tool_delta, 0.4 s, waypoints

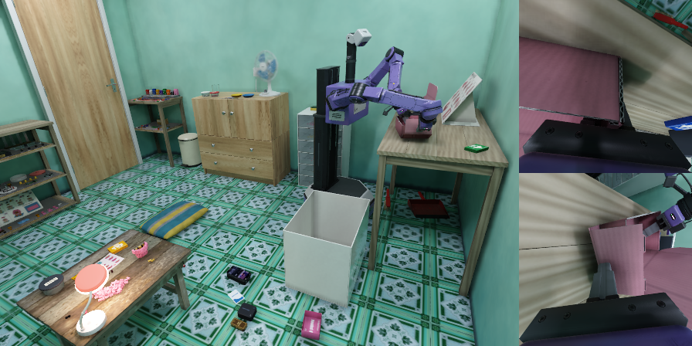R 803 461 1467, 19 69 70, 19 -73 66, 0. L 875 509 1739, 46 88 -13, 26 0 96, 18. Base. Camera 950, -3 40 91, 100 7 0

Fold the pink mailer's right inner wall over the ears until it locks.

R497516504498500500500 L502501509500497500500 B500500500
